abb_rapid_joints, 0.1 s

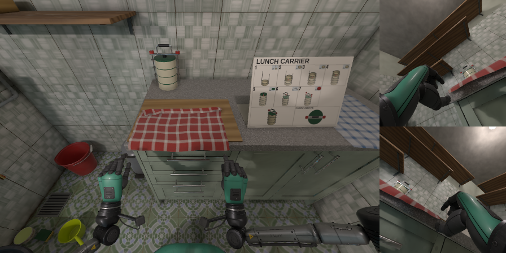R joints 40 44 -106 104 -86 -102 122, 399 -132 901, 98 -1 -17, 17 0 98, 21, tips 15 21 124, 15 72 126, 7 44 74, -10 40 66, -22 39 60. L joints -22 41 -26 105 -124 -63 148, 402 241 905, 99 -1 -17, -17 -2 -99, 21, tips 15 -22 124, 15 -72 125, 7 -44 74, -10 -40 66, -21 -39 59. Torso joints 303. Base. Head 0 40. Camera 114 0 1363, 72 0 -69, 0 -100 0
T_ROB_R: MoveAbsJ [39.6,44.1,-106.3,103.7,-86.0,-101.6,121.6], vmax, fine, tool0;
T_ROB_R: g_MoveTo 21.4;
T_ROB_R: Set_thumb [15.2,21.5,124.5];
T_ROB_R: Set_index [15.5,72.0,125.9];
T_ROB_R: Set_middle [6.7,43.8,74.1];
T_ROB_R: Set_ring [-9.6,40.0,65.8];
T_ROB_R: Set_little [-21.6,39.3,59.7];
T_ROB_L: MoveAbsJ [-22.1,40.9,-26.2,105.3,-124.2,-63.1,147.7], vmax, fine, tool0;
T_ROB_L: g_MoveTo 20.8;
T_ROB_L: Set_thumb [14.6,-22.0,124.4];
T_ROB_L: Set_index [15.3,-71.8,125.2];
T_ROB_L: Set_middle [6.6,-43.7,74.2];
T_ROB_L: Set_ring [-9.8,-40.0,65.9];
T_ROB_L: Set_little [-21.1,-38.7,59.5];
Set_torso [303.4];
Set_base [0.0,0.0,0.0];
Set_head [0.1,39.9];

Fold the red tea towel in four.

T_ROB_R: MoveAbsJ [39.6,44.1,-106.2,103.6,-85.9,-101.5,121.7], vmax, fine, tool0;
T_ROB_R: g_MoveTo 21.7;
T_ROB_R: Set_thumb [15.3,21.2,124.5];
T_ROB_R: Set_index [15.4,72.1,125.9];
T_ROB_R: Set_middle [6.6,43.9,73.7];
T_ROB_R: Set_ring [-9.7,39.9,65.8];
T_ROB_R: Set_little [-21.4,39.3,59.3];
T_ROB_L: MoveAbsJ [-21.9,40.9,-26.2,105.3,-124.2,-62.9,147.7], vmax, fine, tool0;
T_ROB_L: g_MoveTo 21.0;
T_ROB_L: Set_thumb [14.7,-21.8,124.4];
T_ROB_L: Set_index [14.3,-71.7,125.1];
T_ROB_L: Set_middle [6.6,-43.8,73.6];
T_ROB_L: Set_ring [-9.9,-40.0,65.7];
T_ROB_L: Set_little [-20.8,-38.7,59.5];
Set_base [-0.1,0.0,0.0];
Set_head [0.0,39.9];
